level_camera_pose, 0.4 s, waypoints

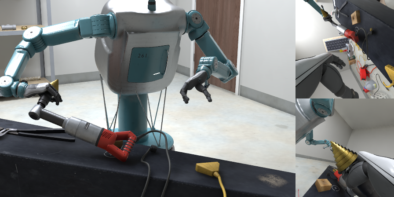R -377 488 1695, 70 70 15, 69 -61 -39, 0, tips 16 51 113, 25 51 125, 4 44 120. L 204 461 1633, 20 53 -82, 96 5 27, 85, tips 15 3 124, 21 -96 125, 4 -97 125. Camera 1101, 0 27 96, 100 0 0
R406622674570570515569439461000t500500500i500500500m500500500 L551615658520553418596505527085t500500500i500500500m500500500

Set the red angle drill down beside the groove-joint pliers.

R398631674555579526583452471000t497501500i500501501m500501500 L557617656527558423592508539085
